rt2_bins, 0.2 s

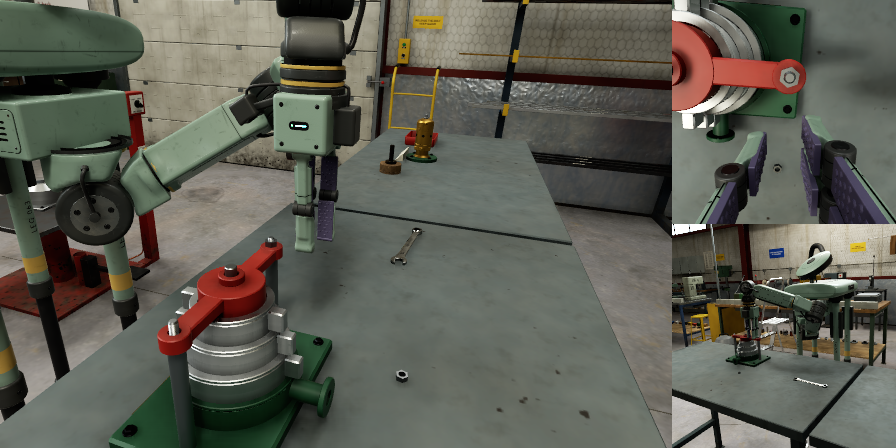R 645 -123 171, 0 0 -100, -4 100 0, 26. Base. Camera 790 -538 359, -25 89 -38, 96 28 4

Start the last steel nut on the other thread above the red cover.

0 140 127 120 128 129 172 200 128 128 128
